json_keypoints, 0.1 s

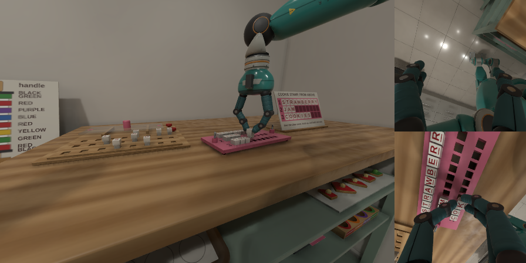R 308 -439 59, -2 1 -100, -100 -3 2, 10, tips 0 -15 146, 12 9 145, -12 15 147. L 289 332 258, 0 0 -100, 0 -100 0, 126, tips 0 75 145, 12 -74 147, -12 -74 147. Base. Head -46 14. Camera 163 -67 135, 68 -70 -24, -72 -70 0
{"right": {"points": [310.8, -439.8, 179.0, 323.2, -438.3, 58.7, 293.5, -439.2, 59.3], "thumb": [0.0, -14.6, 145.6], "index": [11.5, 9.2, 145.2], "middle": [-11.5, 15.3, 146.9]}, "left": {"points": [288.4, 331.7, 377.8, 288.6, 258.6, 257.8, 288.5, 404.7, 257.8], "thumb": [0.0, 75.1, 145.4], "index": [11.5, -74.1, 146.5], "middle": [-11.5, -74.1, 146.5]}, "base": [0.0, 0.0, 0.000], "head": [-0.800, 0.245]}

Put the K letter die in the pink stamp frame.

{"right": {"points": [311.5, -439.2, 174.0, 319.1, -437.7, 53.8, 299.1, -438.3, 54.2], "thumb": [0.0, -10.0, 143.8], "index": [11.5, 10.2, 145.2], "middle": [-11.5, 8.9, 144.7]}}
